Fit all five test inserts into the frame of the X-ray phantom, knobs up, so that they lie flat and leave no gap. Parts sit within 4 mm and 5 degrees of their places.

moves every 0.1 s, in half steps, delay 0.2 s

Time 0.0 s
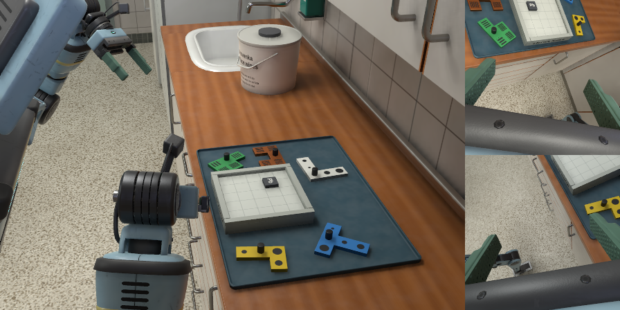C532 R472635428499563577600504498110e460659337 L440628552564565458467474409110e363657575

hold
B502500494
B506501480
B510501462
B514501448
B517501441
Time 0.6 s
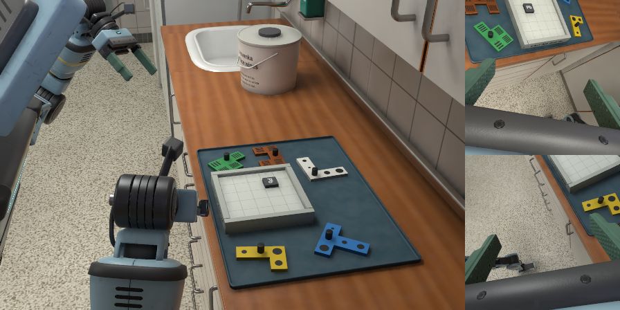C532 R473635424502563577600504494110e459659335 L446628549562565456464474411110e368657576

B517501442
B514501451
B509501467
B504501485
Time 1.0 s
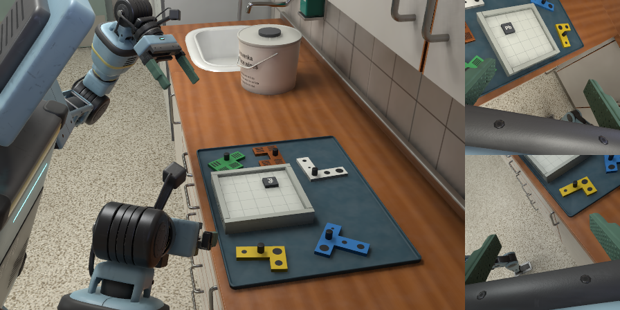C532 R478635407515563576597504478110e448659323 L472628535554565446449474418110e398657575

hold
hold
hold
hold
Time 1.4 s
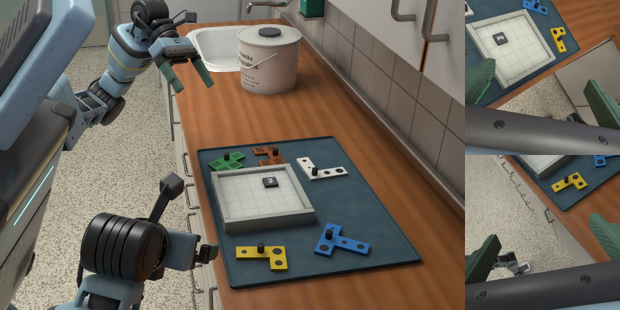C532 R478635403518563575596504474110e444659319 L478628532551565444446474420110e409657573

hold
hold
hold
L518520486502504500460
L538540470506508501460
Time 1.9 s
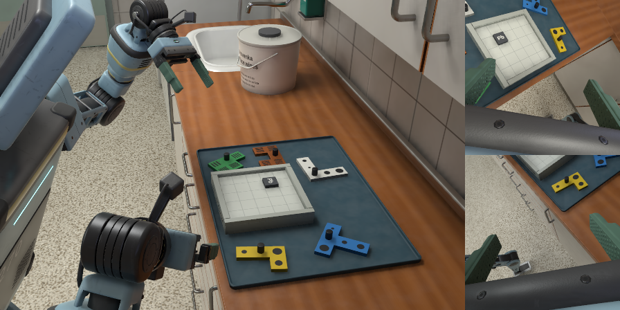C532 R478635403518563575596504474110e444659319 L478628532552565444446474420110e409657573

L556558458508510502461
L564564452510512501500
L566566451510512501500e517472504
L563564454510512501500e541490492
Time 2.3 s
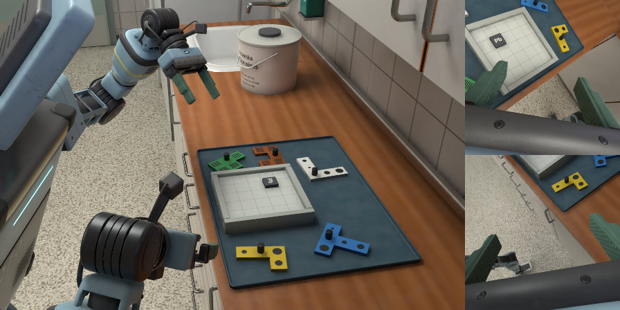C532 R478635403518563575596504474110e444659319 L485635526548567444442476422076e409656573

L566560453510514501500e566520475
L571556448510516501500e582534461
L574550444511516499500e588532452
L577544439513516499500e593528443
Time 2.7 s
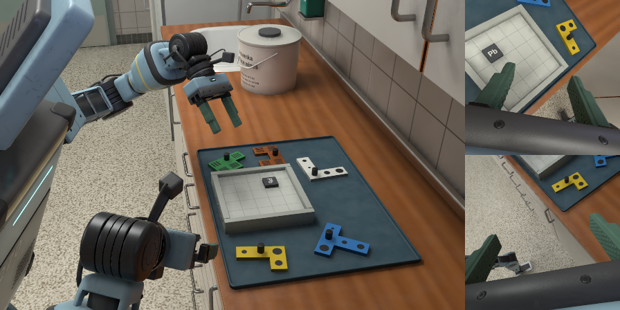C532 R478635403518563575596504474110e444659319 L498649516542572444435481427066e418654572

L582534436513516499500
L585518435513516499500
L585512435513516499500
L585510433511514497500
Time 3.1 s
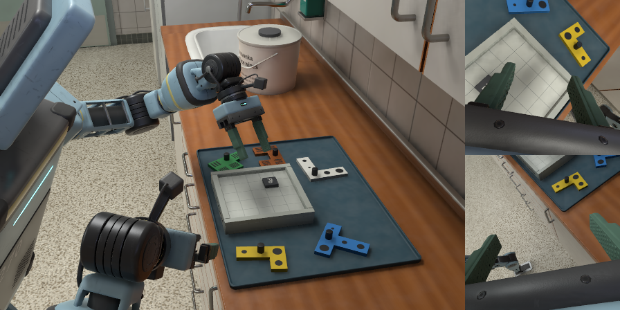C532 R478635403518563575596504474110e444659319 L515659502535577446426487434066e438660560

L585516435511514497500
L584524437511514497500
L584534437511514497500
L582540438509512496500
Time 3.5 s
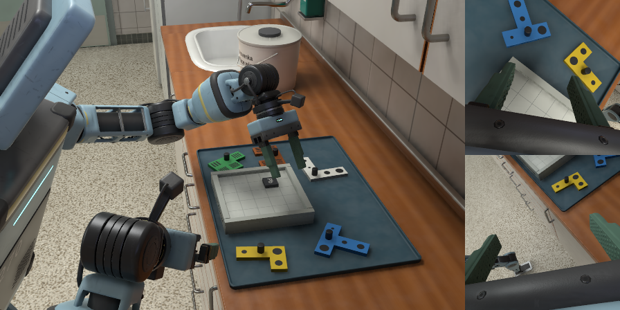C532 R478635403518563575596504474110e444659319 L533662488529581449418494443066e456657543

L571540446507510498500
L556536456504506499500
L535524474
L515510491500500498500
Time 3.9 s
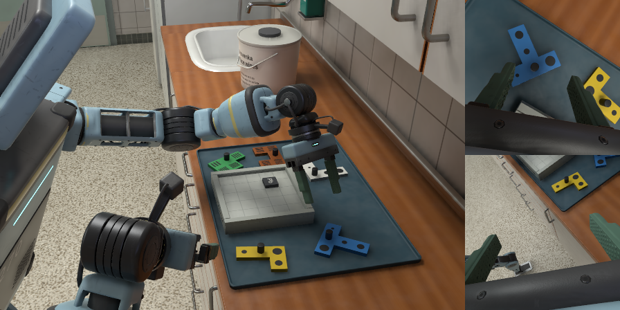C532 R478635403518563575596504474110e444659319 L550670475526584453413499451066e468652526

hold
L500500502
L500500500500500500465
L500512500
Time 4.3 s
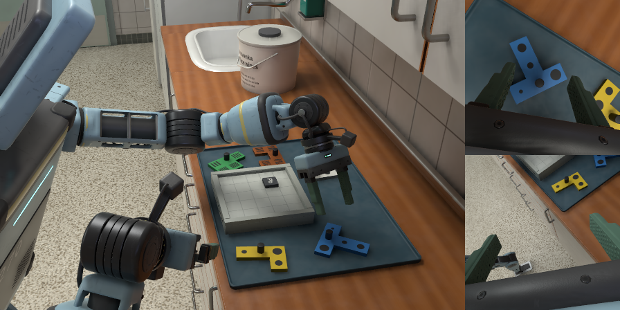C532 R478635403518563575596504474110e444659319 L554673472526585453412500452066e470651520

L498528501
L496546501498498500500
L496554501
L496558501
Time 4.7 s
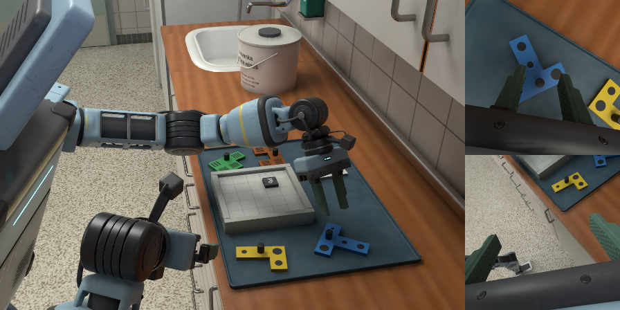C532 R478635403518563575596504474110e444659319 L554676472526585453412500452033e470652521

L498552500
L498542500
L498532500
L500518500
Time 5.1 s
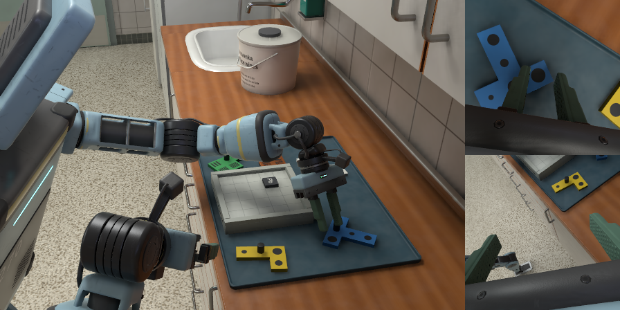C532 R478635403518563575596504474110e444659319 L553687472526584453413500451031e467658522

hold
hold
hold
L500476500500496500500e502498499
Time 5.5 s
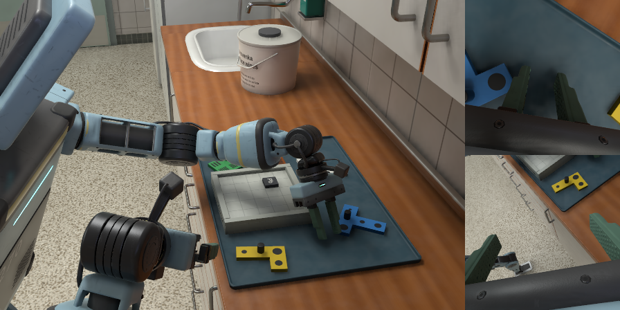C532 R478635403518563575596504474110e444659319 L553692472526584453413500451031e466660522

L501450502500492500500
L513434516500480500500
L523438531500470500500
L539466549500466500500
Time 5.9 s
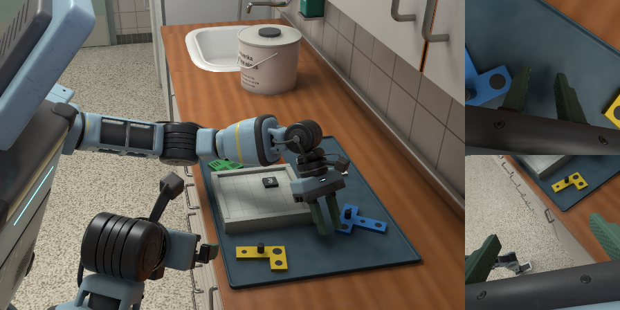C532 R478635403518563575596504474110e444659319 L553687472528584453414500449031e467659522

L548496562500466500500
L547516559500472500500
L539520549500480498500
L522516526500488498500
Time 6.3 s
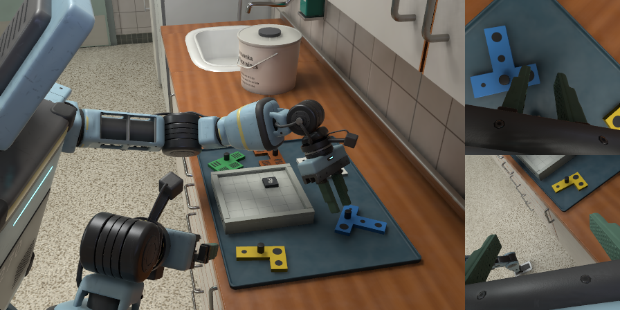C532 R478635403518563575596504474110e444659319 L560679481538584461428500430031e468654523

L506506510500496500500
hold
L500500500
hold
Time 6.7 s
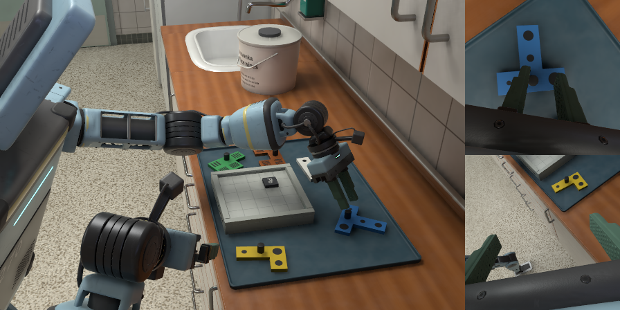C532 R478635403518563575596504474110e444659319 L566682488542584465435500424031e469653522

L502502500
L505512505
L508526508
L506538508
L503540505
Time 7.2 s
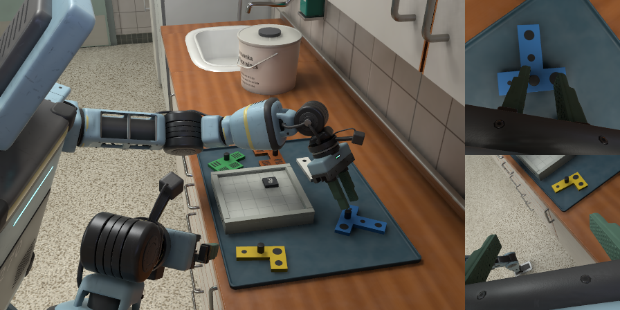C532 R478635403518563575596504474110e444659319 L566683488542584465435500424031e469652522

L501534502
L500522500500498498500
L500512500
L500504500500500500500
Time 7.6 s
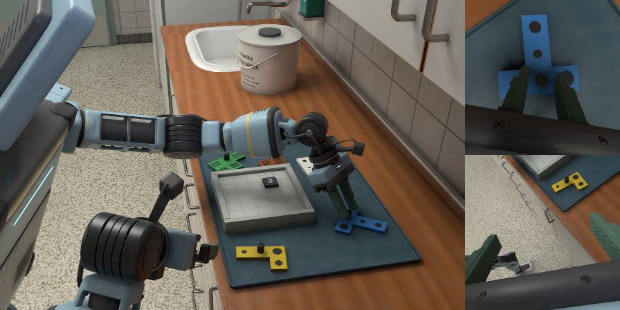C532 R478635403518563575596504474110e444659319 L567691490541584465435500424031e469655521

L500500500
hold
L500500500500500500469
hold
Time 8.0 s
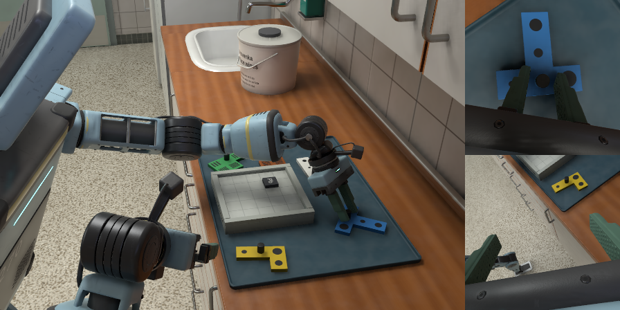C532 R478635403518563575596504474110e444659319 L567692490542584465436500423031e468656521

hold
hold
L500496500
L500474500
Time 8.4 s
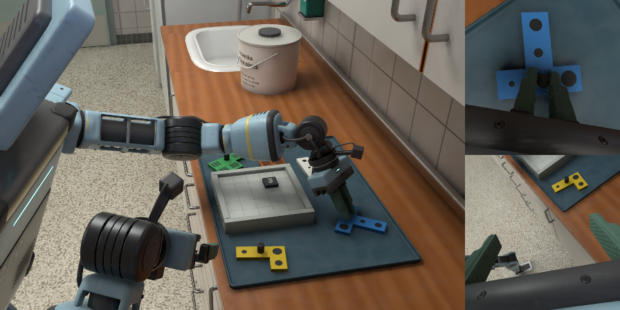C532 R478635403518563575596504474110e444659319 L567692490542584465436500423015e468656521

L500450500500498500500
L500444502500484500500
L498452501500470500500
L493460502500464500500e493506513
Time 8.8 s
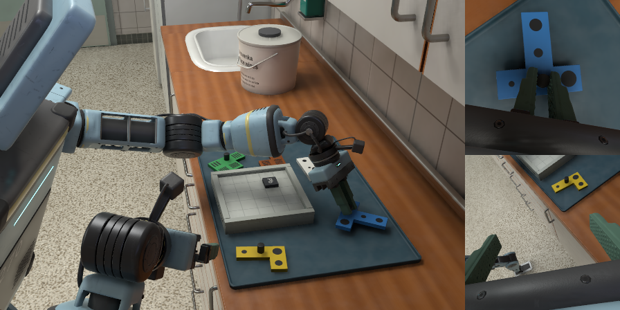C532 R478635403518563575596504474110e444659319 L567687490542584465436500423015e469654522

L488464505500464500500e493508511
L480470505500462500500
L476476506500462500500
L471488507500462500500
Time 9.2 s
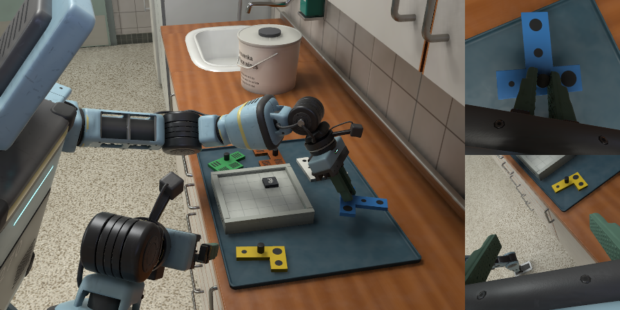C532 R478635403518563575596504474110e444659319 L566678490549584477457501410015e468654524

L469492509498462500500
L469496509498462500500
L469500509500462500500
L469500507500462500500
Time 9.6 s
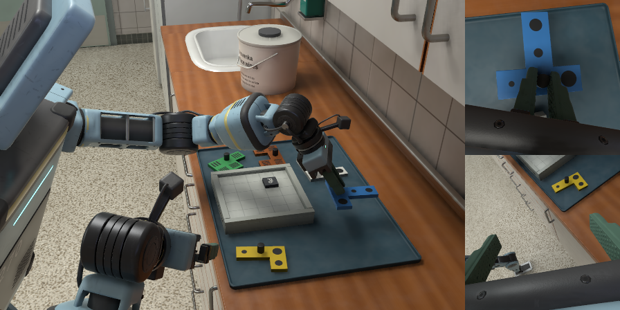C532 R478635403518563575596504474110e444659319 L560674492554583491484500401015e465656528

L469500507500464502500
L469500507500464502500e499496504
L469500507500462500500e501482511
L469498507500462500500e502472515
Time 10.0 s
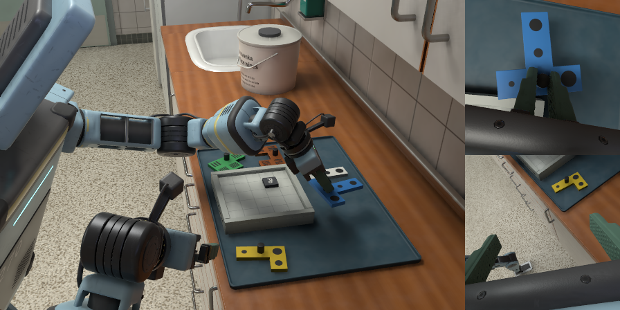C532 R478635403518563575596504474110e444659319 L553674494555584506512500401015e464659529

L469500507500462500500e505470512
L469500507500462500500e506470510
L469500507500462502500e507468506
L469500509500462502500e507468504
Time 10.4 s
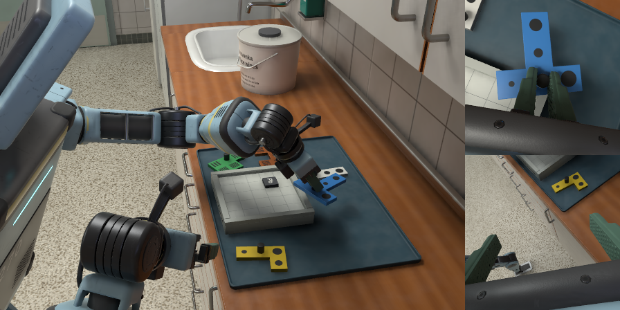C532 R478635403518563575596504474110e444659319 L547674495551583522539500408015e464654532

L469498507500462500500e508468502
L469500507500462500500e506470501
L469498507500462500500e506466500
L467500508500462502500e506466500
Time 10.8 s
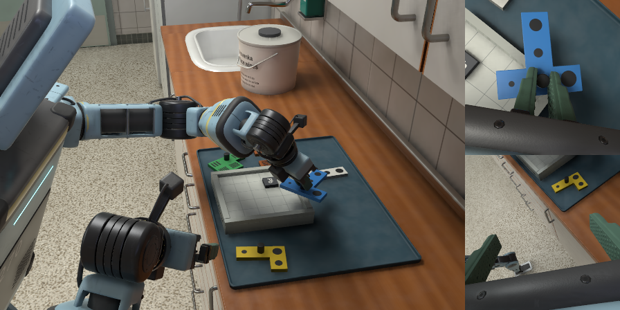C532 R478635403518563575596504474110e444659319 L540674497542584535563500423015e466648533

L467502508500462502500e504468501
L467502506500464500500e504470499
L466500506500464500500e505468497
L463504507500462500500e502470499
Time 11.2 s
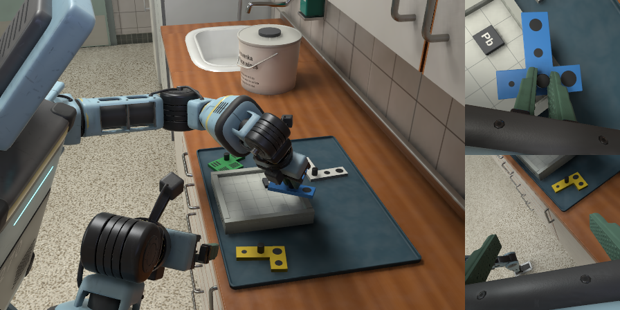C532 R478635403518563575596504474110e444659319 L533674499531584545582501443015e467641533

L463504507498462500500e502472499
L461504507500462500500e502474499
L461506509500464502500e499474504
L465506508500472502500e499478504
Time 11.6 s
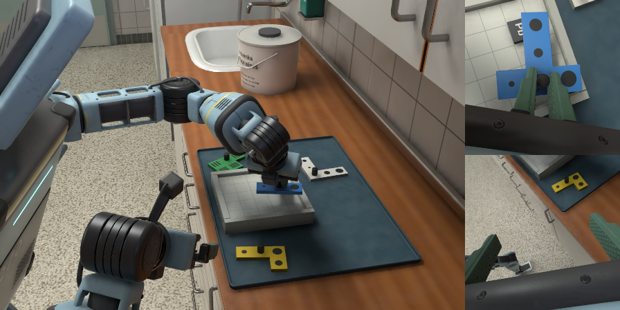C532 R478635403518563575596504474110e444659319 L525675500518584552595500468015e468634532

L470504505500480500500e496484507
L481504501500490500500e497492505
hold
hold
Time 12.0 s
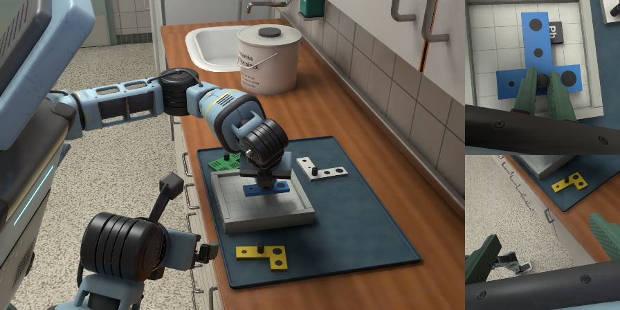C532 R478635403518563575596504474110e444659319 L518676502506584555599500489015e467630533

hold
L501508502500502500500
L501518502e500496502
L501524502500502500500e500494502
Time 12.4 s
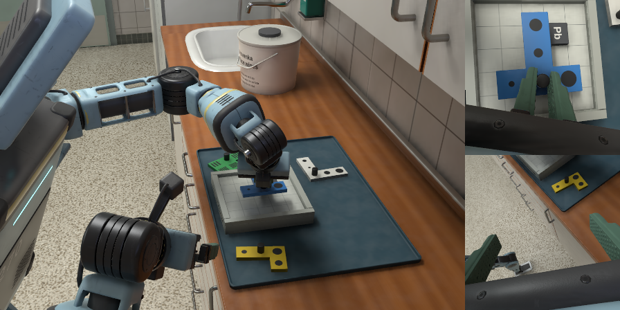C532 R478635403518563575596504474110e444659319 L517677502505584555600501490015e467629534

L502522500e500496500
L500520500e500496500
L500516500e500494498
L500514500e500494498
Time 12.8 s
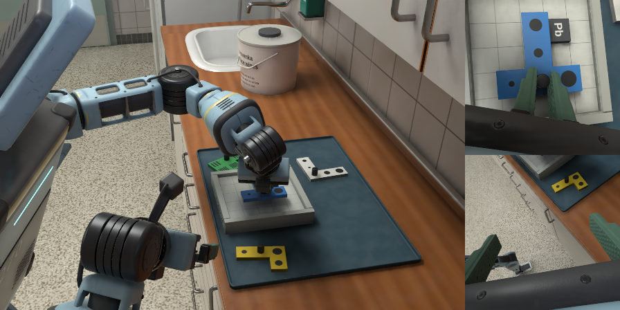C532 R478635403518563575596504474110e444659319 L517681502506584554599500489015e467629534

L500512500e500492498
L498512500e500492498
L500508500e500492498
Le500494498
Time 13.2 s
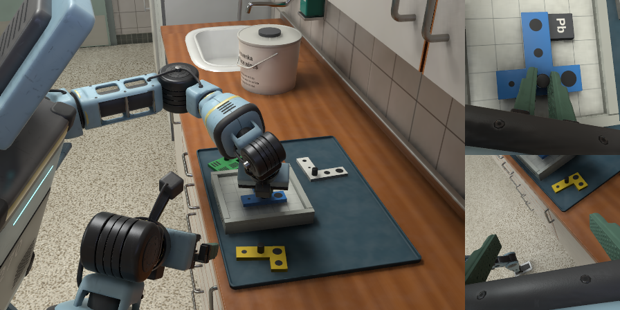C532 R478635403518563575596504474110e444659319 L517685503505584554599501489015e467628534

hold
hold
L500502500500500500516
hold
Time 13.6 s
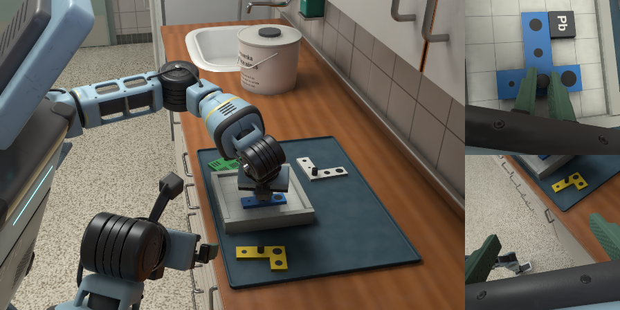C532 R478635403518563575596504474110e444659319 L517686503506584555599501489015e467626533

hold
hold
L500494500
L498474500e498468500
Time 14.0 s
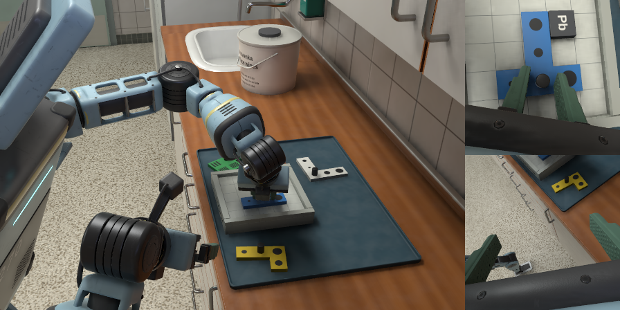C532 R478635403518563575596504474110e444659319 L517686502506584555599501489031e467627533

L497452505498502500500e493444504
L486444530498506500500e476440529
L475452560496508499500e458460560
L466472584496510501500e442484582
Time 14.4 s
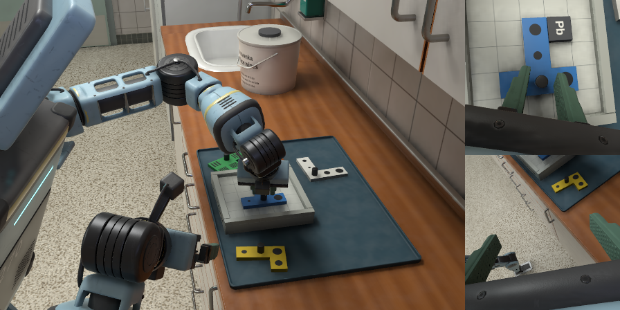C532 R478635403518563575596504474110e444659319 L517681503506584554599500488031e467620534

L463490596496510501500e435498585
L461500597498510501500
L459500597498510501500
L459500597496510501500
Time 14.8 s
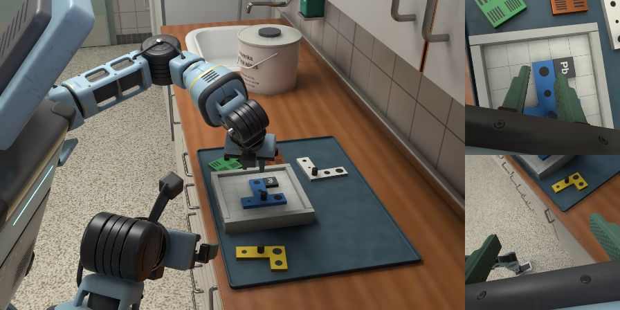C532 R478635403518563575596504474110e444659319 L511674519510585551598500482031e455615549

L459504599496510501500
L462516595498510500500
L465530588498508500500
L472538571498506501500
